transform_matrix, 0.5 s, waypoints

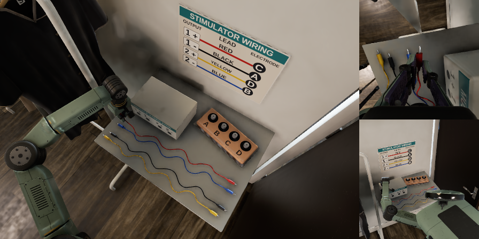R 756 174 71, -2 12 -99, 95 -32 -6, 11. Base. Camera 441 -267 1020, 39 19 -90, 44 -90 0
matrix: 0.324 0.946 -0.018 0.756 0.940 -0.319 0.119 0.174 0.107 -0.055 -0.993 0.071; gripper: 0.011
base: 0.000 0.000 0.000

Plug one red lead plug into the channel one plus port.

matrix: 0.643 0.764 -0.047 0.724 0.759 -0.628 0.169 0.148 0.100 -0.144 -0.984 0.092; gripper: 0.000
